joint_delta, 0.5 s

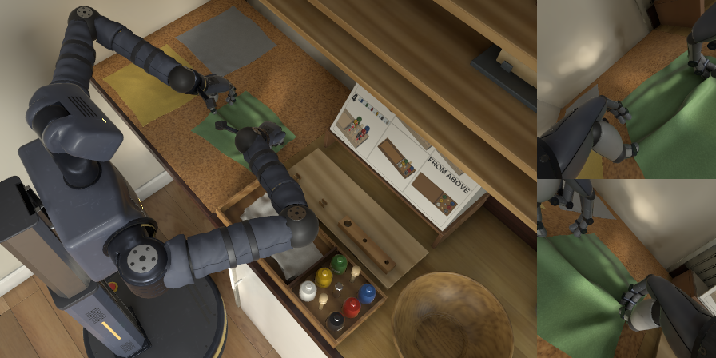R joints 90 19 -105 102 -133 57 -108, 542 46 16, 6 3 -100, 89 46 6, 0, tips 17 44 122, 24 57 125, 6 55 124, -10 43 56, -22 42 51. L joints 93 61 -105 126 45 -71 83, 503 236 37, 3 0 -100, -99 -13 -3, 43, tips 15 -18 125, 24 -76 126, 7 -76 126, -10 -40 66, -21 -39 59. Torso joints 697. Base. Camera 67 -691 1332, 27 42 -87, 84 -55 0

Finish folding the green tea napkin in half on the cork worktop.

R502504498499506486482500t500515493i498491496m499492496r500500500l501499501 L499493504499507480519514t501507500i500493500m500493500r499500500l500500500 B500500500
